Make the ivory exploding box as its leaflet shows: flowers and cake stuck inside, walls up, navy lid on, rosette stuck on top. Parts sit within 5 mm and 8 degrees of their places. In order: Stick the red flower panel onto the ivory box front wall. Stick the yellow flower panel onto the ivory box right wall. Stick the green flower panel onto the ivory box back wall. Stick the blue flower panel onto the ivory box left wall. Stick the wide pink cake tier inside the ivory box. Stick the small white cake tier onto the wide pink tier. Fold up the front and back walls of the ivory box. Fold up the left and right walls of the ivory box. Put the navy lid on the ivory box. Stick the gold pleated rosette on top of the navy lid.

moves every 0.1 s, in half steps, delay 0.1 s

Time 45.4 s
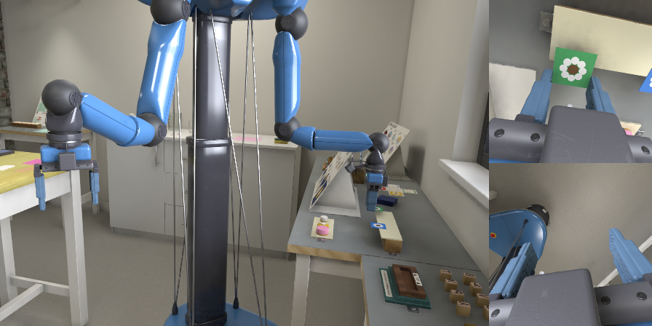C513 R401574446500600500411500453094e428540517 L611608567500600499476499403045e536545595

L523410488
L524410490498500496500
L525410503498500490500
L522414521498500486500
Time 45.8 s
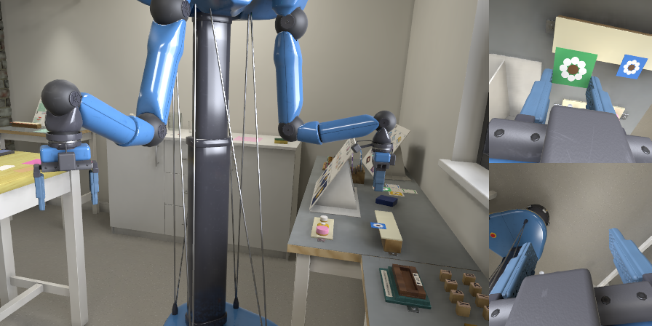C513 R401574446500600500411500453094e428540518 L616589565503600499476500403045e540545593

L517422541496500480500
L509432555495500476500
L504448552496498480500
L501466540498498486500
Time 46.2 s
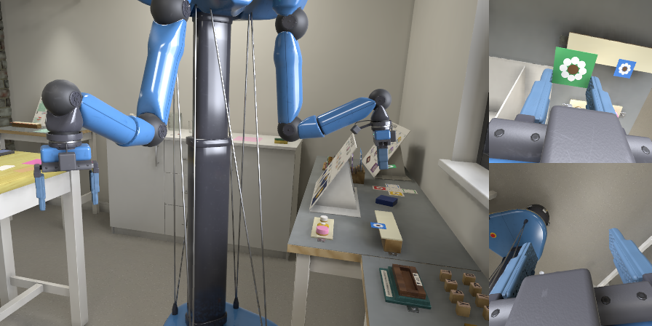C513 R401574446500600500411500453094e428540517 L619572573517598496476500403045e538545594

L500484522499500492500
hold
hold
hold
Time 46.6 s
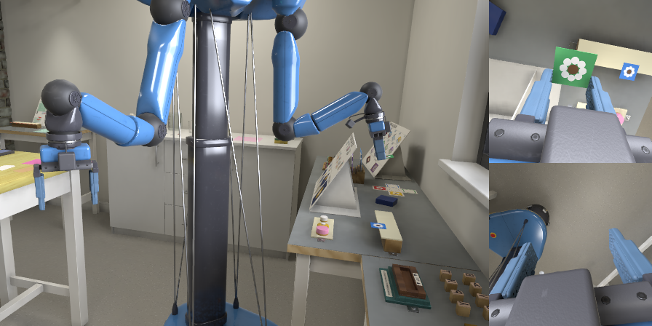C513 R401574447500600500411500453094e428540518 L619567578524597494476500403045e535545595

hold
B498502499
B493507497
L501500502 B488513494
